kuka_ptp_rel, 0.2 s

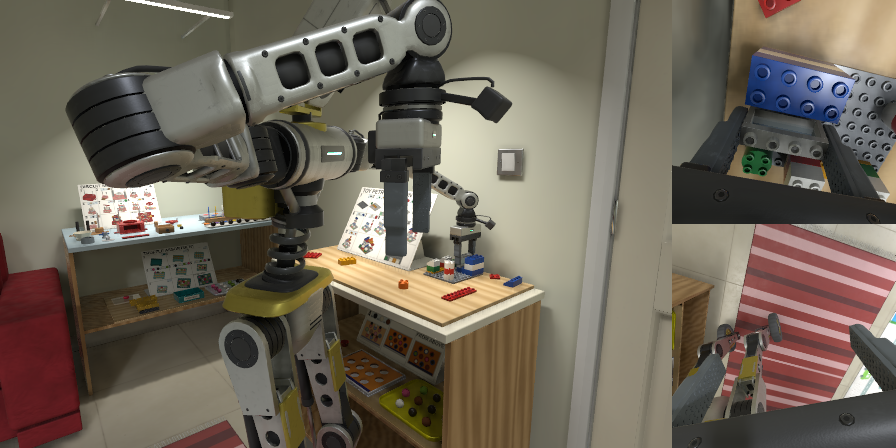R joints 104 75 -81 117 -76 109 -136, 348 -333 349, 0 0 -100, 0 -100 0, 110. L joints 73 83 -108 62 105 -59 -55, 321 634 61, 0 0 -100, -51 -86 0, 63. Torso joints 482. Base. Camera 448 -770 442, -39 90 -18, 92 40 -2

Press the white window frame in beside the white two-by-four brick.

R: PTP_REL {A1 -0.02, A2 0.42, A3 0.02, A4 0.09, A5 -0.02, A6 -0.07, A7 -0.33}
L: PTP_REL {A1 1.32, A2 1.40, A3 0.76, A4 1.95, A5 -1.92, A6 -1.20, A7 1.43}
L: GRIP(72.8)
